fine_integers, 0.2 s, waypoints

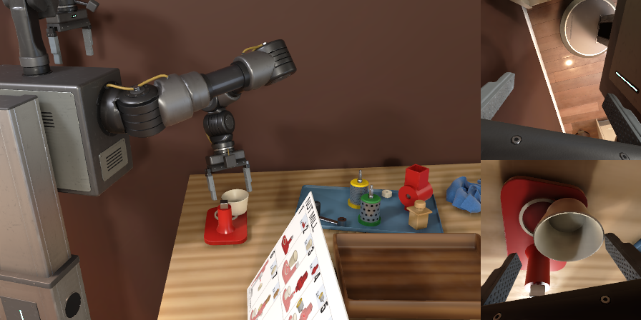R 338 -370 92, -25 -22 -94, 67 -75 0, 104. L 271 51 509, 0 -1 -100, -99 17 0, 110. Base. Camera -915 -829 769, 87 30 -40, 30 -95 -4
33821,-37042,9172,27876,10640,-4816,10403,27140,5111,50929,20227,-23952,78,11000,0,0,0

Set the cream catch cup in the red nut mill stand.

34244,-37499,9255,27860,10649,-4808,10403,27133,5131,50930,20226,-23950,73,11000,0,0,0
